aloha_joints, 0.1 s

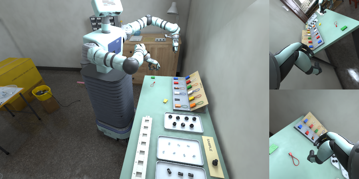R joints 91 28 -78 120 83 -119 142, 423 45 134, 7 0 -100, 99 12 7, 10, tips 14 24 90, 14 56 92, 5 36 62. L joints 70 94 -68 96 146 -62 -38, 500 367 162, 0 -1 -100, -50 86 0, 16, tips 14 -19 90, 14 -60 92, 5 -36 62. Torso joints 207. Base. Camera 722 -847 688, -38 69 -62, 90 44 -6
[1.213, 1.637, -1.179, 1.669, 2.542, -1.077, -0.659, 0.20, 0.014, -0.019, 0.090, 0.014, -0.060, 0.092, 0.005, -0.036, 0.062, 1.592, 0.494, -1.365, 2.086, 1.442, -2.072, 2.476, 0.12, 0.014, 0.024, 0.090, 0.014, 0.056, 0.092, 0.005, 0.036, 0.062, 0.207, 0.000, 0.000, 0.000]

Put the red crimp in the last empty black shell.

[1.221, 1.633, -1.182, 1.671, 2.529, -1.082, -0.643, 0.21, 0.014, -0.019, 0.091, 0.014, -0.060, 0.092, 0.005, -0.037, 0.063, 1.498, 0.439, -1.426, 2.038, 1.257, -2.003, 2.426, 0.12, 0.014, 0.023, 0.090, 0.014, 0.055, 0.092, 0.005, 0.037, 0.062, 0.207, 0.000, 0.000, 0.001]
